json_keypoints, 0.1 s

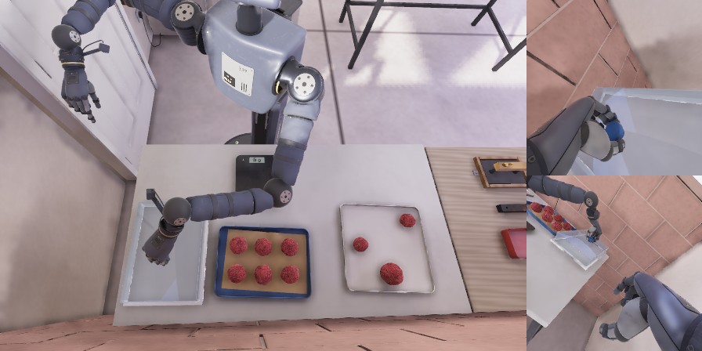R 467 -338 221, 19 17 -97, 72 64 26, 39, tips 15 10 125, 15 84 126, 6 44 74, -10 40 66, -21 39 60. L 677 110 108, 0 0 -100, -99 16 0, 23, tips 14 -25 125, 21 -64 126, 4 -62 125, -13 -57 122, -27 -59 109. Base. Camera 626 405 1001, -35 -18 -92, -56 83 5
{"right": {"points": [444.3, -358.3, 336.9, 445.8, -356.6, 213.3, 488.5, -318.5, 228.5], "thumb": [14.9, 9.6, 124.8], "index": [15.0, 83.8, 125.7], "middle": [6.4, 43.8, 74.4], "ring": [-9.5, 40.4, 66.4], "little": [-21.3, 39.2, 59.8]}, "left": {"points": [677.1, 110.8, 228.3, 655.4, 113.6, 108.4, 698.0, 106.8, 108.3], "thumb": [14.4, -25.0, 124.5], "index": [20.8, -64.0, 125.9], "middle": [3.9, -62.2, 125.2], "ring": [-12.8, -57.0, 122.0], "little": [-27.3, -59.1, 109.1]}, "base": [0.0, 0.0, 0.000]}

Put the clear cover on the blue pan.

{"right": {"points": [443.7, -358.2, 337.1, 445.3, -356.5, 213.5, 487.9, -318.5, 228.7], "thumb": [15.0, 9.7, 124.8], "index": [15.0, 83.9, 125.7], "middle": [6.4, 43.7, 74.5], "ring": [-9.6, 40.6, 66.4], "little": [-21.1, 39.2, 59.8]}, "left": {"points": [675.8, 110.7, 264.2, 661.6, 112.4, 144.2, 689.4, 108.1, 144.1], "thumb": [15.9, -38.5, 121.6], "index": [20.2, -54.3, 123.1], "middle": [4.1, -59.5, 124.3], "ring": [-12.8, -56.9, 122.1], "little": [-27.4, -59.7, 109.1]}}
